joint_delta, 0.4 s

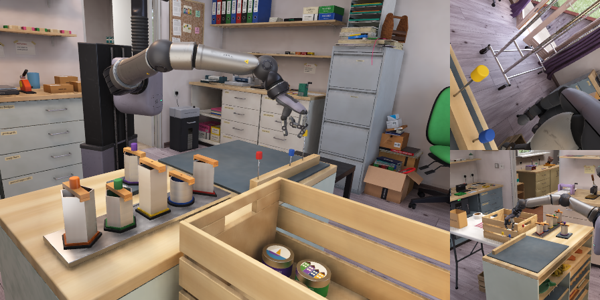R joints 114 31 53 56 -78 -51 29, 690 -228 140, -1 -2 -100, 100 -9 -1, 16, tips 13 19 105, 13 59 105, 5 36 62, -8 34 55. Torso joints 735. Base. Camera 759 -1126 340, -28 92 -28, 95 30 5

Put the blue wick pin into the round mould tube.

R472491496492506531492500t500500500i500500500m500500500r500500500 B500500500
